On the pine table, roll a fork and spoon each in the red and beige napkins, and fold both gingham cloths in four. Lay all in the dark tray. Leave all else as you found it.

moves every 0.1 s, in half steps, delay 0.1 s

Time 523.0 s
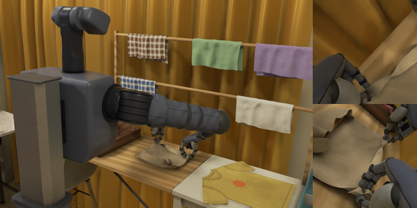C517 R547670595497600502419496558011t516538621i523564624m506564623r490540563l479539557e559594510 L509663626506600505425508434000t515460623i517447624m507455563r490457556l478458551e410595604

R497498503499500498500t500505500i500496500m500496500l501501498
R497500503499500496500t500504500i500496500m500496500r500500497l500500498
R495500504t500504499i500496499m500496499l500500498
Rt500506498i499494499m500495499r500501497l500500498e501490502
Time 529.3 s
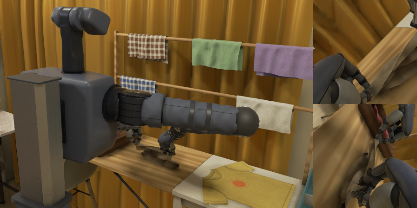C517 R521650559528589537421500561000t517543622i524558626m506555624r490543556l478542550e569579467 L483650586526595520426533441000t515460623i517447624m507455563r490457556l478458551e384601606

R486538481508500493500 L488538481503500497500e494528487
R488538483508500493500 L488538483503500497500e492528488
R489536485508500493500 L490536486503500497500e492526488
R490534486508500493500 L492536488501500498500e493524490
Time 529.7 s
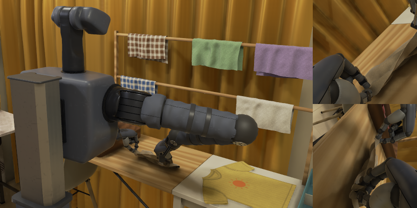C517 R518659555533585542421500561000t517543622i524558626m506555624r490543556l478542550e568584464 L480659582528593523427536442000t515460623i517447624m507455563r490457556l478458551e382607603

R493528492 L493528492501500498500
R496520495503500497500 L496520493
hold
R499502498
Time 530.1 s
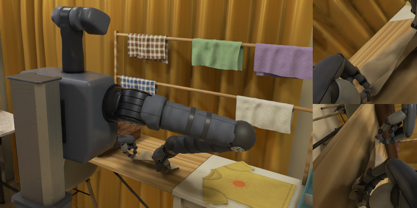C517 R517664553535582545421500562000t517543622i524558626m506555624r490543556l478542550e567589464 L479664580529593523427537443000t515460623i517447624m507455563r490457556l478458551e381612601

hold
hold
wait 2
R500506500 L498506499499500502500
R500512500 L497512497497500503500
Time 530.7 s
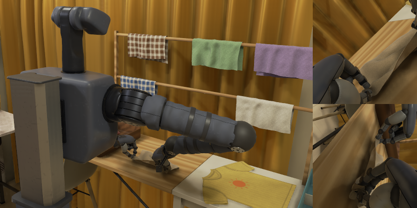C517 R517664553535582545421500561000t517543622i524558626m506555624r490543556l478542550e567589463 L479664580529593523427537443000t515460623i517447624m507455563r490457556l478458551e381612601

R500514500 L498514494493500506500
R500512500 L496514495492500509500i502510496
Rt499507497i498494497m500497498r500499502l500499501 L496508495494500508500t501495499i501505498m500500502r500500502l501501501
R501502498t498494500i499502499m501505500r500498505l501499503 L496502495494500508500t501505500i500495500m500501505r500501504l500501503
